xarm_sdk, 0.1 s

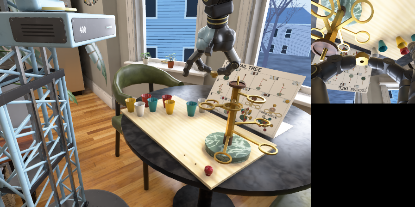R 572 156 322, 10 37 -93, -92 38 5, 21, tips 0 -25 158, 30 95 176, 0 19 161, -30 108 170. Base. Camera 452 -562 513, -11 91 -41, 99 12 -1
arm.set_servo_cartesian([572.0, 156.1, 322.4, 176.9, 22.0, -113.5])
arm.set_gripper_position(116)
arm.move_thumb(0.0, -25.1, 158.4)
arm.move_index(30.3, 95.1, 176.0)
arm.move_middle(0.0, 19.1, 160.6)
arm.move_ring(-30.3, 108.0, 170.3)
base.move(0.0, 0.0, 0.0)

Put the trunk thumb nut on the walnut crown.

arm.set_servo_cartesian([604.5, 144.3, 347.7, 176.9, 22.0, -106.0])
arm.set_gripper_position(33)
arm.move_thumb(0.0, -13.0, 151.8)
arm.move_index(30.3, 95.0, 176.0)
arm.move_middle(0.0, 0.4, 149.9)
arm.move_ring(-30.3, 108.4, 169.6)
base.move(0.0, -0.1, 0.0)
